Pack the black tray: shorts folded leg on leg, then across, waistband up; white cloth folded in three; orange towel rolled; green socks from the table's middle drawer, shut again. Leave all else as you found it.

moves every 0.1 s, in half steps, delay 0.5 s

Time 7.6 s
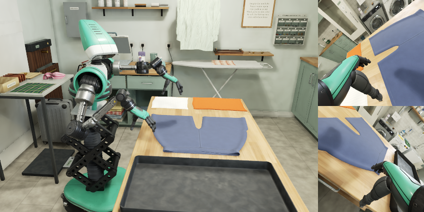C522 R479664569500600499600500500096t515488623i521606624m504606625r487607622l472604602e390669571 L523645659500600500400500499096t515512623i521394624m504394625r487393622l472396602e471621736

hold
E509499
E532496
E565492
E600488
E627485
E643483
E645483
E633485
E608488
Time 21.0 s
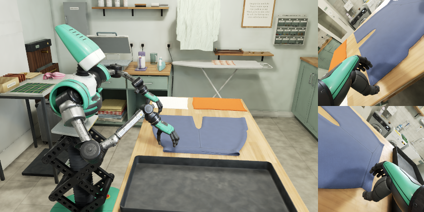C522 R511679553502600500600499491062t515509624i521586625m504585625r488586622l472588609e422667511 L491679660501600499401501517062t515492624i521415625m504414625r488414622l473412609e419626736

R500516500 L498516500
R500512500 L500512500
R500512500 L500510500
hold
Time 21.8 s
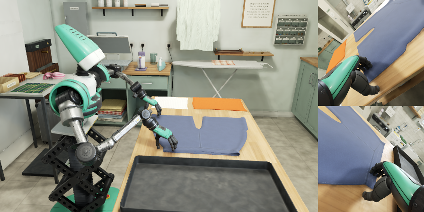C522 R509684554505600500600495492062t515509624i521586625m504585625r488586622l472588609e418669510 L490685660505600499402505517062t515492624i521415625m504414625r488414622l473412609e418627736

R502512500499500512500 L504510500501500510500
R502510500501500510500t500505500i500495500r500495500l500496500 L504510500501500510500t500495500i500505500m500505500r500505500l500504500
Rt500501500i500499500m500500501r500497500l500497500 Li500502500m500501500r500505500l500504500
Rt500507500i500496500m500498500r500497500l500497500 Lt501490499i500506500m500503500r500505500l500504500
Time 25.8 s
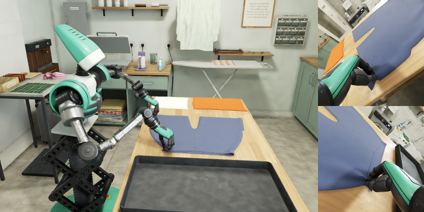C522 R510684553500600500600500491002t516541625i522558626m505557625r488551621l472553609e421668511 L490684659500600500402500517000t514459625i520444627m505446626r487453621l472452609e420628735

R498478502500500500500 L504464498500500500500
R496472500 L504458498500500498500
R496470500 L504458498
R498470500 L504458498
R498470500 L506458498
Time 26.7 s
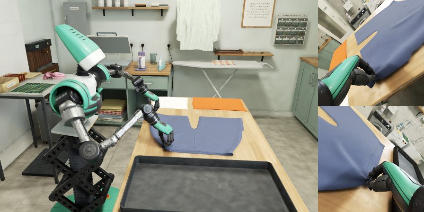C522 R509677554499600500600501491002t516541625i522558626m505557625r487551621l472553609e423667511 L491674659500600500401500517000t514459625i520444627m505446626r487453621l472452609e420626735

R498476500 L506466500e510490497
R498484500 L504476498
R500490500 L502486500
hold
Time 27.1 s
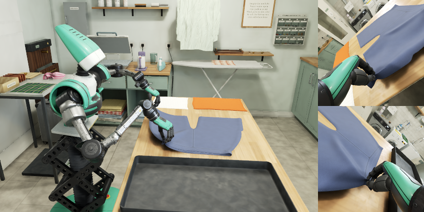C522 R509672554499600500600501491002t516541625i522558626m505557625r487551621l472553609e426665512 L492666658500600500401500517000t514459625i520444627m505446626r487453621l472452609e422626735

L500498500
hold
hold
hold
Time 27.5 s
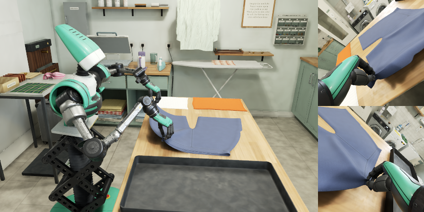C522 R508668554499600500600501491002t516541625i522558626m505557625r487551621l472553609e427664512 L493661658499600500401500517000t514459625i520444627m505446626r487453621l472452609e424625734

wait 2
R496492500500500498500 L500488500
R492486501500500496500 L500474500500500498500
R488478501500500494500 L500460500500500496500
R484474501500500494500 L500452500500500496500
R484470499500500494500 L500446500500500496500
R484470499500500494500 L500446500500500496500
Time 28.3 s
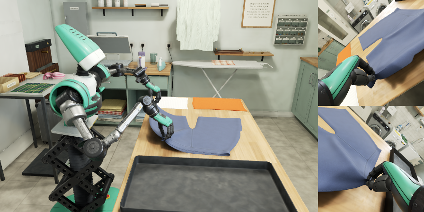C522 R508668554500600500600500491002t516541625i522558626m505557625r487551621l472553609e427664512 L494660658499600500401500517000t514459625i520444627m505446626r487453621l472452609e424625734

R484470501500500494500 L502446498
R484470501500500494500 L502446498500500498500
R484470501500500494500 L502444500500500496500
R484470501500500494500 L500446500500500496500
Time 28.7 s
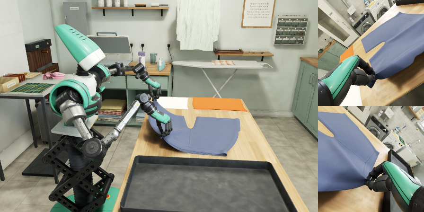C522 R506663555504600500600496491002t516541625i522558626m505557625r487551621l472553609e427663511 L494651658502600499402502517000t514459625i520444627m505446626r487453621l472452609e425623734

R484470501500500494500 L500446500500500496500
R484472501500500494500 L500448500500500496500
R488476501 L500458500500500496500
R492482501500500496500 L500470500
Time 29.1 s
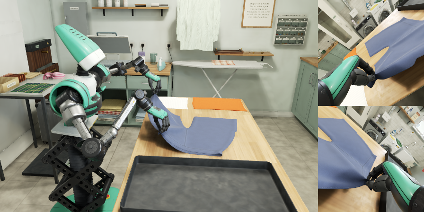C522 R503657555508600499599492491001t516541625i522558626m505557625r487551621l472553609e427662510 L494640658505600499402505517000t514459625i520444627m505446626r487453621l472452609e428622733

L500484500
hold
hold
hold
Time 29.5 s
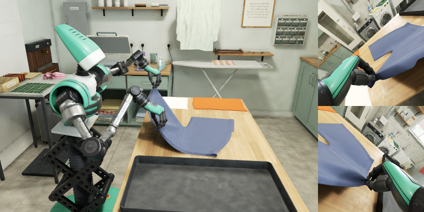C522 R500651555512599499599488491001t516541625i522558626m505557626r487551621l472553609e427661509 L495630658507600499402508517000t514458625i520444627m505446626r487453621l472452609e431621731

hold
hold
R498498500
hold
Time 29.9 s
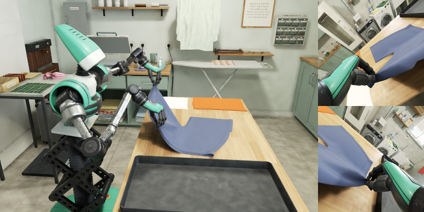C522 R500650555513599499599487491001t516541625i522558626m505557626r487551621l472553609e427661509 L495628658508600499402508517000t514458625i520444627m505446626r487453621l472452609e432620731

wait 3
R500496500 L500490500
R500492500500500502500 L500480500500500502500
R500488502500500504500 L500468500500500504500
R500484504500500504500 L500462500500500506500
R500484504500500504500e516480497 L500458502500500506500
R500482502500500504500e515476491 L500458500500500506500
R500482500500500506500e513474491 L500458500502500506500e525482484
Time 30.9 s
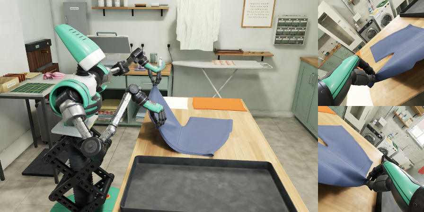C522 R500650555513599499599487491001t516541625i522558626m505557626r487551621l472553609e428661509 L495627658508600499402508517000t514458625i520444627m505446626r487453621l472452609e433620730

R500484502e514476495 L500460500502500506500
R500486502500500504500e509478493 L500468502500500504500
R498492502e505482492 L500480502500500504500
L500486502
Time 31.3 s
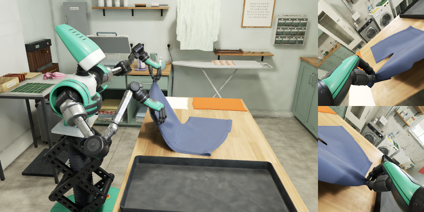C522 R500648556511599499599489491002t516541625i522558626m505557626r487551621l472553609e430659510 L495621658504600499402504517000t514458625i520444627m505446626r487453621l472452609e437619728

hold
R500498500
hold
hold
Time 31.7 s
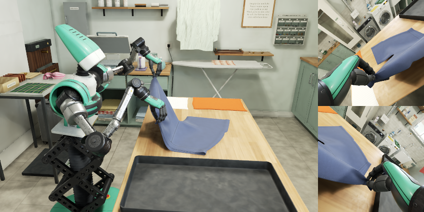C522 R500645556507600499599493491002t516541625i522558626m505557626r487551621l472553609e433653508 L495613658500600500401500517000t514458625i520444627m505446626r487453621l472452609e442615724

hold
hold
hold
hold
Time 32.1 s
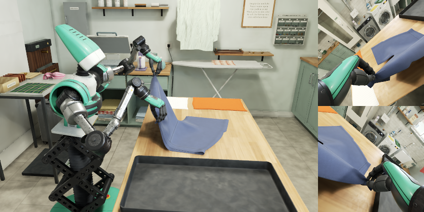C522 R500644556507600499599493491002t516541625i522558626m505557626r487551621l472553609e433652508 L495612658499600500401499517000t514458625i520444627m505446626r487453621l472452609e443615724

hold
hold
hold
hold
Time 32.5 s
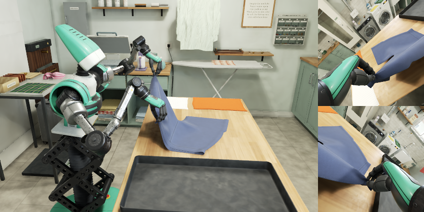C522 R500644556507600499599493491002t516541625i522558626m505557626r487551621l472553609e433652508 L495612658500600500402500517000t514458625i520444627m505446626r487453621l472452609e443615724

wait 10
B502500500
B509500500
B518500500
B526500501
B531500501
B535500501
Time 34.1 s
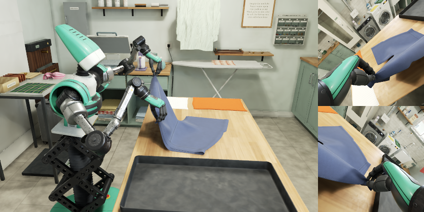C522 R500644556507600499599493491002t516541625i522558626m505557626r487551621l472553609e433652508 L495612658500600500402500517000t514458625i520444627m505446626r487453621l472452609e443615724

B536500500
B535500501
B531500501
B525500501
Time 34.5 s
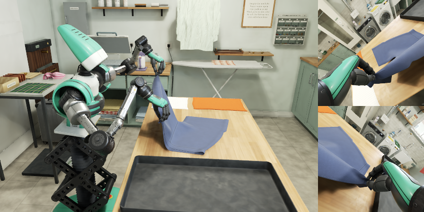C522 R506644556507600499599493491002t516541625i522558626m505557626r487551621l472553609e439652507 L500611658500600500401500517000t514458625i520444627m505446626r487453621l472452609e449615723

B517500500
hold
hold
hold
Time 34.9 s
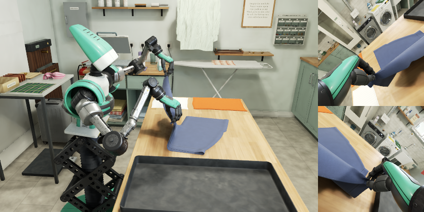C522 R522644555507600499599493492002t516541625i522558626m505557626r487551621l472553609e457652506 L517612657499600500401499517000t514458625i520444627m505446626r487453621l472452609e466615722

hold
hold
hold
hold
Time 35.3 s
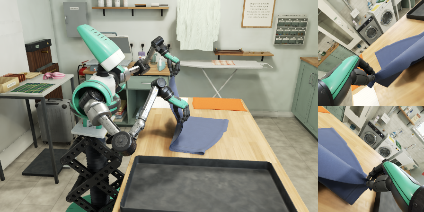C522 R529644555506600499599494492002t516541625i522558626m505557626r487551621l472553609e461652506 L523612656499600500401499517000t514458625i520444627m505446626r487453621l472452609e470615722

hold
hold
hold
hold
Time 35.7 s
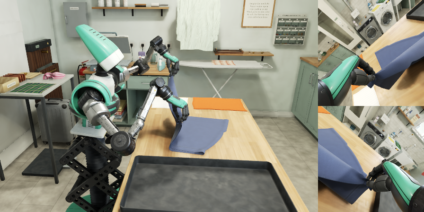C522 R528644555507600499599493492002t516541625i522558626m505557626r487551621l472553609e461652506 L522612656500600500401500517000t514458625i520444627m505446626r487453621l472452609e470615722

hold
hold
hold
hold
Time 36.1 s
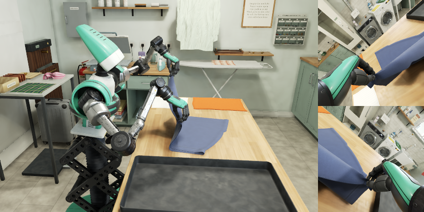C522 R528644555507600499599493492002t516541625i522558626m505557626r487551621l472553609e461652506 L522612656500600500401500517000t514458625i520444627m505446626r487453621l472452609e470615722

hold
hold
hold
hold
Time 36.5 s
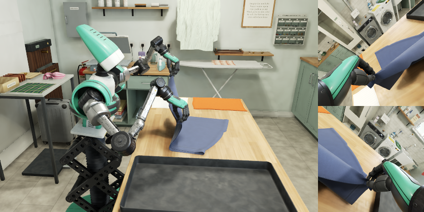C522 R528644555507600499599493492002t516541625i522558626m505557626r487551621l472553609e461652506 L522612656499600500401500517000t514458625i520444627m505446626r487453621l472452609e470615722

hold
hold
hold
hold
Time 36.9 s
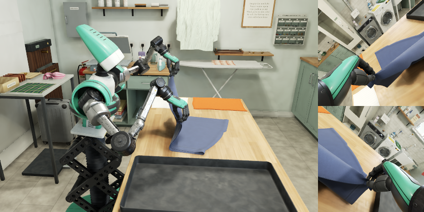C522 R528644555507600499599493492002t516541625i522558626m505557626r487551621l472553609e461652506 L522612656499600500401500517000t514458625i520444627m505446626r487453621l472452609e470615722

hold
hold
hold
hold
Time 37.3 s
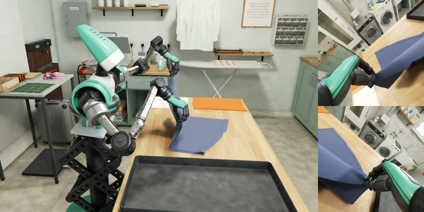C522 R528644555507600499599493492002t516541625i522558626m505557626r487551621l472553609e461652506 L522612656500600500401500517000t514458625i520444627m505446626r487453621l472452609e470615722

hold
hold
hold
R504502498 L514502497
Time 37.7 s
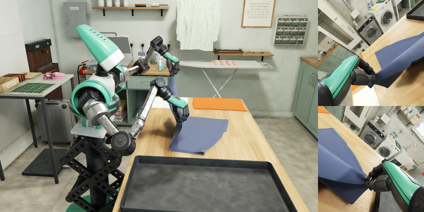C522 R528644555507600499599493492002t516541625i522558626m505557626r487551621l472553609e461652506 L522612656499600500401500517000t514458625i520444627m505446626r487453621l472452609e470615722

R508504495500502502500e497490492 L530504494
R511508493500504504500e499484488 L549510490
R515510491500504504500e499484488 L561514487500502500500
R517514489500504504500e500492494 L565518487
R517510491500504504500 L565516487500502498500
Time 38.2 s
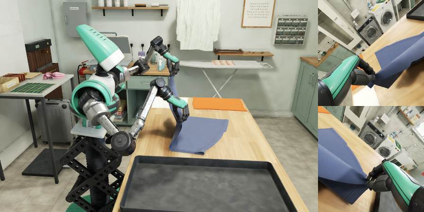C522 R528644555507600499599493492002t516541625i522558626m505557626r487551621l472553609e461653506 L523612656500600500401500517000t514458625i520444627m505446626r487453621l472452609e470615721

R515510491500504506500 L563518487
R513512493 L561520487
R515514493500502504500 L561522487500502498500
R515514493500504504500 L561522487
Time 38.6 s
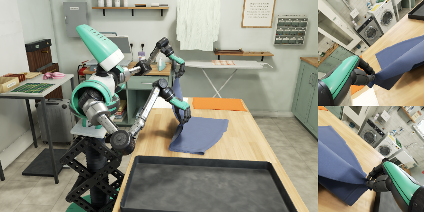C522 R531646553504600499599496489002t516541625i522558626m505557626r487551621l472553609e461650504 L535615654499600500402499518000t514458625i520444627m505446626r487453621l472452609e476616717

R515512493502504504500 L561526485
R515512493502504504500 L561528487500502498500
R513514493500502504500 L559530487
R514514495500502504500 L557530487
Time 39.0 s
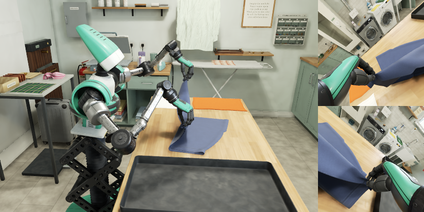C522 R534649551500600500599499487002t516541625i522558626m505557626r487551621l472553609e462650504 L547619651499600500402499519000t514458625i520444627m505446626r487453621l472452609e481618712

R514514495500502506500 L557534485500502498500
R516514495500504506500 L557534485
R514514495500504504500 L555538488
R514512495500504504500 L553538488500502500500e514502473
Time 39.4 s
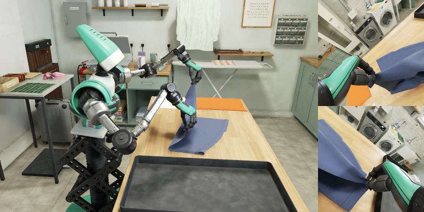C522 R537652550497600501599503484002t516541625i522558626m505557625r487551621l472553609e463650505 L560624649499600500402499520000t514458625i520444627m505446626r487453621l472452609e485619706

R510510495 L541532491
R508506497500502502500 L530520494
L514510497
R500500500
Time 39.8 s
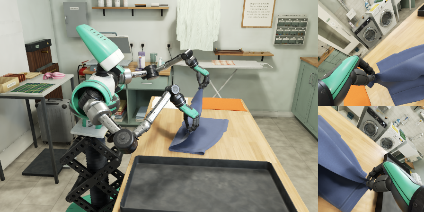C522 R540655549493600501598507482001t516541625i522558626m505557625r487551621l472553609e464650507 L572632646499600500402499521000t514458625i520444627m505446626r487453621l472452609e489621699

L500498500500500498500
hold
hold
hold
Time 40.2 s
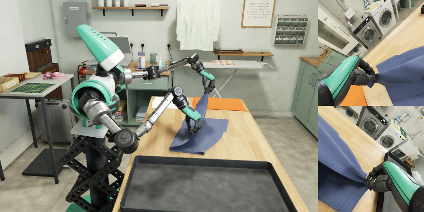C522 R542657548492600502598509481001t516541625i522558626m505557625r487551621l472553609e465650508 L579637644499600500403499522000t514458625i520444627m505446626r487453621l472452609e492621695

hold
R500506500e502510504 L500506500e504518496
R500522500500500502500e507534509 L500524500e509548489
R502542502e511560513 L502546500500500502500e515578485
R502556500e511574513 L504558500e517592485
R502558500e509576509 L502558500e517592487
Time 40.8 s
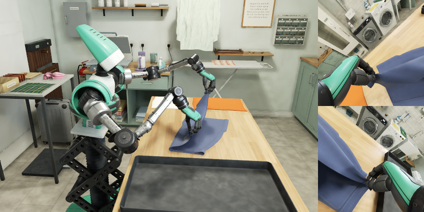C522 R542657548492600502598508481001t516541625i522558626m505557625r487551621l472553609e465651508 L579637644500600500403500522000t514458625i520444627m505446626r487453621l472452609e491621695

R500550500e511570509 L500548500e515582489
R498542500e515564509 L498540500e517574489
R498532500e519560511 L498530500e519570486
R498516500500498500500e523552512 L496516500e519560482
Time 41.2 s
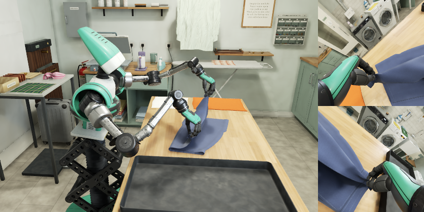C522 R542665548491600502598509481001t516541625i522558626m505557625r487551621l472553609e466661510 L579645644499600500403499522000t514458625i520444627m505446626r487453621l472452609e494635693

R502504496500500502500 L506510494e498498502
hold
R502502500500500500500
hold
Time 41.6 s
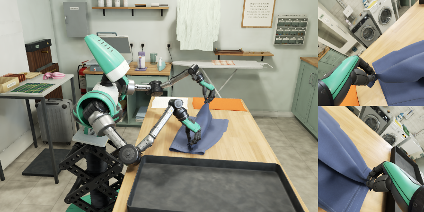C522 R542672548492600501598509480001t516541625i522558626m505557625r487551621l472553609e468673511 L578652645500600499403500522000t514458625i520444627m505446626r487453621l472452609e497649691

hold
hold
hold
hold
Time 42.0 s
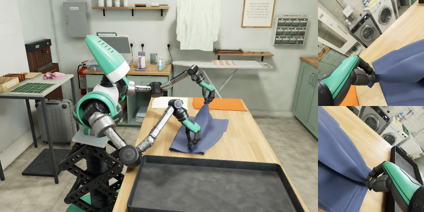C522 R542673548491600501598509480001t516541625i522558626m505557625r487551621l472553609e468672511 L579653644500600500403500522000t514458625i520444627m505446626r487453621l472452609e496649691

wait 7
Re497486484
Re493462462
Re490442449
Re490434449
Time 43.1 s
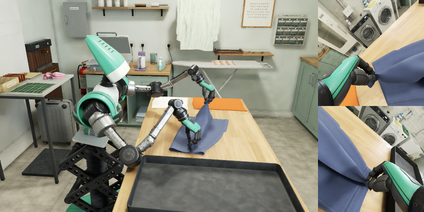C522 R542673548491600501598509481001t516541625i522558626m505557625r487551621l472553609e468672511 L579654645499600500403499522000t514458625i520444627m505446626r487453621l472452609e496649691

Re488434453
R500500498e489434459
R500498496e489434467
Re488434471
Re490436477
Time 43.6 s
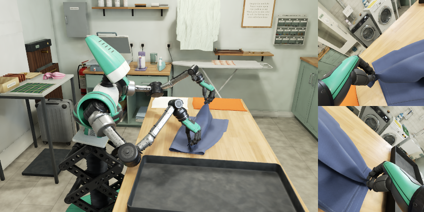C522 R542673548491600501598509481001t516541625i522558626m505557625r487551621l472553609e467663503 L579653644499600500403499522000t514458625i520444627m505446626r487453621l472452609e496649691

Re490438481
R500500498e493452489
Re496474494
hold
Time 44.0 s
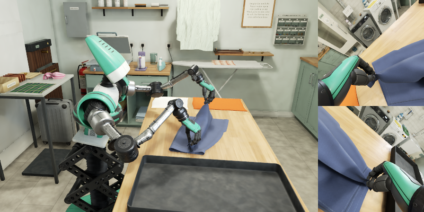C522 R542673548491600501598509481001t516541625i522558626m505557625r487551621l472553609e465649496 L579654644499600500403499522000t514458625i520444627m505446626r487453621l472452609e496649691

hold
hold
hold
hold
